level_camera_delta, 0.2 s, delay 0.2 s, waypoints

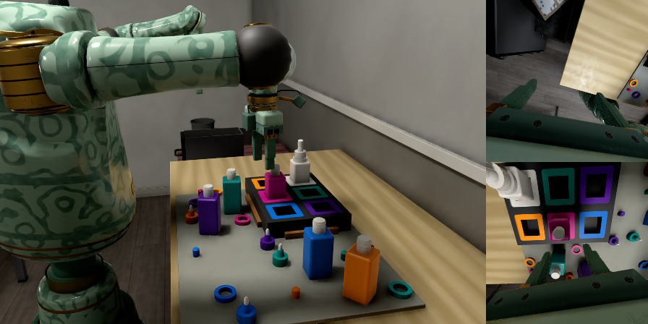R 42 299 878, 1 100 1, 36 0 -93, 60. L -158 196 1328, 1 100 0, 24 0 -97, 110. Base. Camera 449, -1 33 94, 100 2 0

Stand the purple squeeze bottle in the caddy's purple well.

R424499449499436499500 L500500499500500501500 B499500500
